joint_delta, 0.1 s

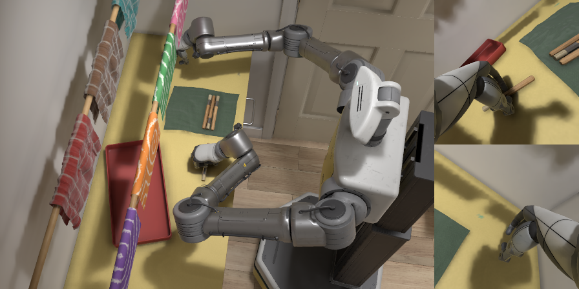R joints 36 49 -32 84 44 -61 26, 749 -411 802, 0 0 -100, 100 5 0, 11, tips 17 31 122, 18 70 124, 7 47 80, -11 44 71. L joints 73 24 -102 116 31 -91 128, 523 -40 764, 0 0 -100, -99 -15 0, 6, tips 17 -35 122, 18 -67 123, 7 -47 80, -11 -43 71. Torso joints 675. Base. Camera 265 745 2441, 13 -46 -88, -96 -27 0

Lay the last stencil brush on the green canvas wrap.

R500500500500500500500499t500500500i500500500m500500500r500500500 L499499499499501501499494t501494500i500505500m500500500r500500499
